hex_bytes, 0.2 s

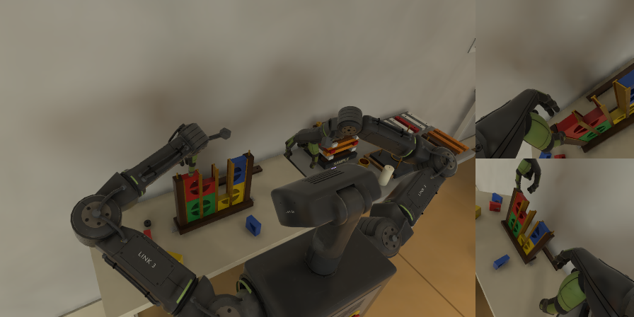R 245 684 794, -1 100 1, -81 -2 58, 70, tips 15 4 125, 24 89 126, 6 89 126, -10 40 66, -21 39 60. L -123 690 742, -1 100 1, 46 2 -89, 38, tips 15 -20 124, 24 -73 126, 6 -73 126, -10 -40 66, -22 -39 59. Base. Camera 1736, 3 66 75, 100 -5 0

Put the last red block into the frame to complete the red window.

8008008008008008004498008008008008008008008008008008008008008008006D780979E7F081A9A199D800800800800800800800800800800800800800800800800800800
